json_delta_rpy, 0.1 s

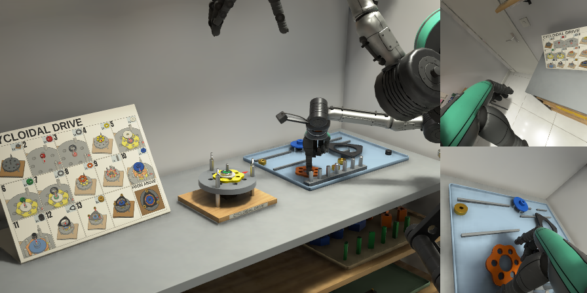R 307 -523 832, 1 -1 -100, -16 -99 0, 64, tips 15 -8 124, 15 99 126, 6 43 74, -10 40 66, -21 39 59. L 540 188 1366, 0 1 -100, -100 0 0, 96, tips 15 12 123, 21 -106 124, 4 -106 125, -13 -107 122, -28 -104 102. Base. Camera 624 1385 1572, -2 -94 -34, -100 3 0

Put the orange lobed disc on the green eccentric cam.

{"right": {"position": {"x": 0.0, "y": -1.1, "z": -1.5}, "rotation": {"roll": 0.0, "pitch": 0.0, "yaw": -0.5}}}
